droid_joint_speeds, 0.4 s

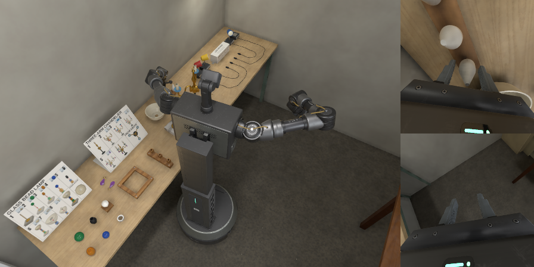R joints 116 63 -126 120 -67 -36 -9, 538 -481 328, 57 -29 -77, -47 -88 -1, 46. L joints 70 50 -113 43 -54 17 -134, 504 621 57, 0 0 -100, -71 -71 0, 54. Torso joints 938. Base. Camera -828 -419 1752, 52 28 -80, 43 -90 -4

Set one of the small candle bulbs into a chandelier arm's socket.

[0.00, 0.00, 0.00, 0.00, 0.00, 0.00, 0.00, 0.58, -0.06, -0.06, -0.02, -0.11, 0.05, 0.06, -0.01, 0.51, 0.000, 0.000, 0.000, 0.000]
